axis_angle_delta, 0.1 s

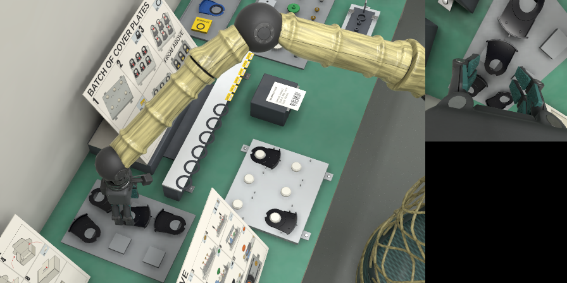R 881 -530 67, 0 1 -100, 63 78 1, 73. Base. Camera 1117 342 1716, -28 -46 -84, -82 57 -4

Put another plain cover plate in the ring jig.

position: 0.0 0.0 -0.5
base: 0.0 0.0 0.0
